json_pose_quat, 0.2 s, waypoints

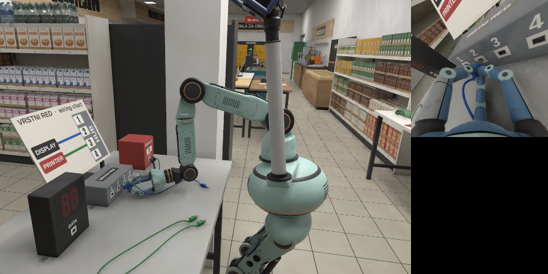R 476 358 47, 74 65 -17, 12 -38 -92, 4, tips 0 -13 147, 4 2 144, -9 9 147. Base. Camera -285 1218 599, 42 -86 -29, -90 -44 2
{"arm": {"position": [0.476, 0.358, 0.047], "rotation": [0.525, -0.744, 0.183, -0.370], "gripper": 0.004, "thumb": [0.000, -0.013, 0.147], "index": [0.004, 0.002, 0.144], "middle": [-0.009, 0.009, 0.147]}, "base": [0.000, 0.000, 0.000]}

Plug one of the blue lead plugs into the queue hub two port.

{"arm": {"position": [0.478, 0.359, 0.045], "rotation": [0.530, -0.745, 0.177, -0.365], "gripper": 0.000, "thumb": [0.000, -0.003, 0.142], "index": [-0.002, -0.001, 0.141], "middle": [0.001, 0.000, 0.141]}}
